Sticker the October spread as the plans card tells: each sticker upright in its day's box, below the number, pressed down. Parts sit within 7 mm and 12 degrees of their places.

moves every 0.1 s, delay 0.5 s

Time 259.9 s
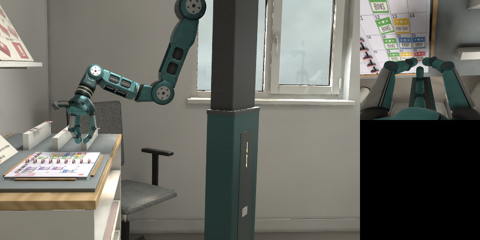C507 R412567643499600500548500588013t500485652i513507653m487507653e483525673

Re496513499
R500499500e494515499
Re493517498
Re492518498
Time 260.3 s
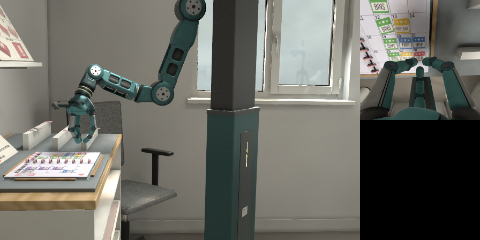C507 R412566643499600500548501588013t500485652i513507653m487507653e482527672

Re492518498
Re491517498
Re491516498
Re491516498
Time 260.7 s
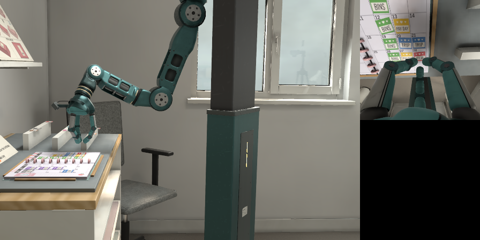C507 R412566643499600500548501588013t500485652i513507653m487507653e480534672

Re490516498
Re490516498
Re490514498
Re492511498
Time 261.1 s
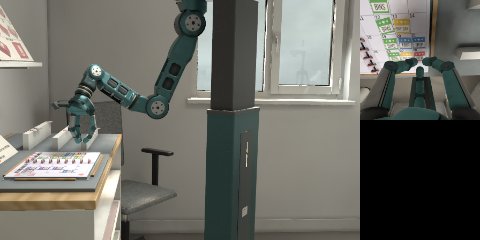C507 R412566643499600500548501588013t500485652i513507653m487507653e477541671

Re493509498
R500501500e495507499
Re497506499
hold
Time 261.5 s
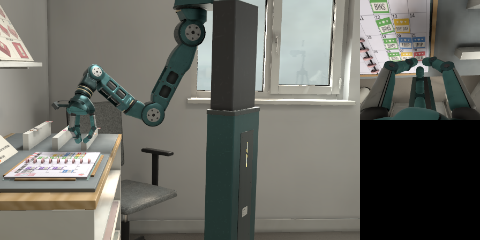C507 R412566643499600500548501588013t500485652i513507653m487507653e472548670

hold
hold
hold
R500499512500500503500t500496500i504502500m496502500
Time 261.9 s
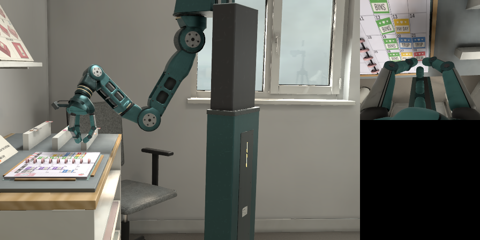C507 R412566643499600500548501588013t500485652i513507653m487507653e470551670

R500498526500501506500t500494500i505503500m495503500
R500496540501501509500
R500495548501501511500
R501495552501501511500
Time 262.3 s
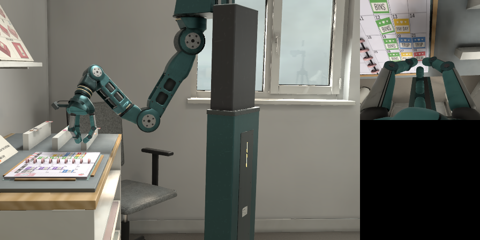C507 R412566643499600500548500588013t500485652i513507653m487507653e470551670

R501495553502501512500
R500496553502501512500
R500496552502502512500
R500496553502502512500
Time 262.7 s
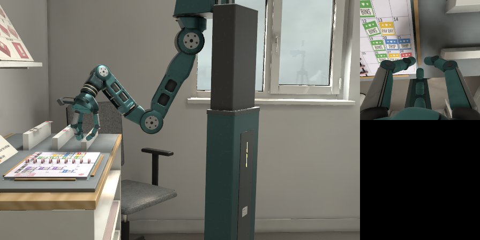C507 R411565658487599501549506587024t500479652i517510653m483510653e475554676

R500497553502501512500
R500497552502501511500
R500498552502501511500
R500499553502501512500
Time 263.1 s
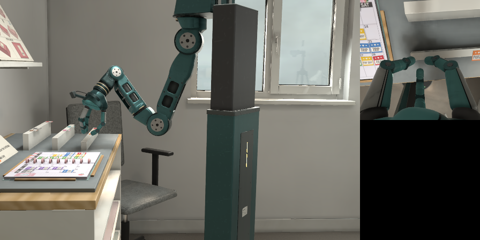C507 R411562681469595503548513587025t500479652i518510653m482510653e483557684

R500499553501502512500
R500500553501502512500
R499500553502502512500
R499501552502501512500
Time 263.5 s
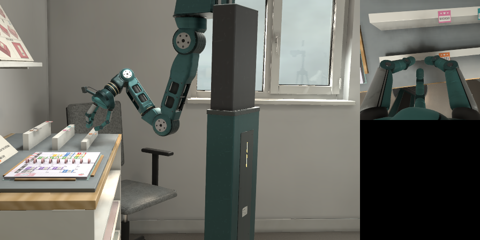C507 R411561704453588506547519586025t500479652i518510653m482510653e489558691

R500501552502501512500
R500501553502502512500
R500502551502502512500
R500506542502501511500
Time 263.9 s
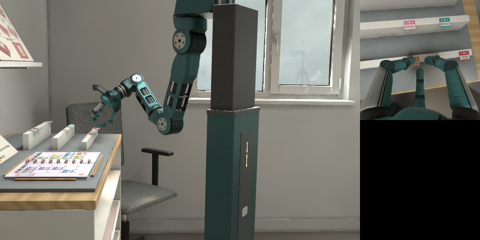C507 R411560727438578509545526586025t500479652i518510653m482510653e492557697

R500510532501501508500
R499515520501501504500
R499518511
R500513504
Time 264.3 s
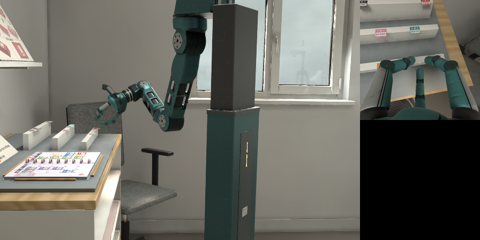C507 R411560750425565512541532585025t500479652i518510653m482510653e493555706

hold
R500500499500500500500
hold
R499501500
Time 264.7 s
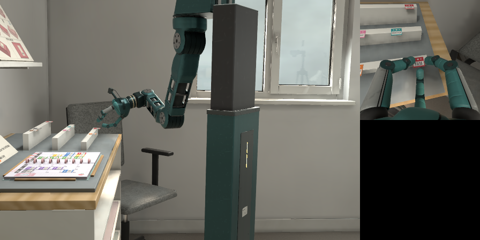C507 R411566760420559513539534586025t500479652i518510653m482510653e493553710

R498504502
R496507504
R495508505
R495507505
R495505503500499503500
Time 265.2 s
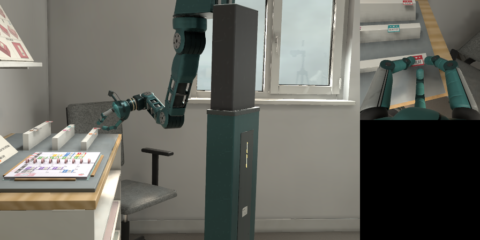C507 R411567760420558513539534586025t500479652i518510653m482510653e493553710

R495502502500499505500
R498499501499499506500
R500496500499499505500
R501495500
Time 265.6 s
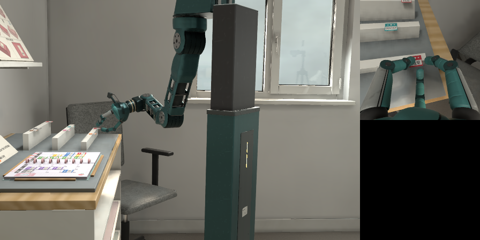C507 R409570762420558513539534586025t500479652i518510653m482510653e492553712

R500495500
R500494500
R500493500
R500489500
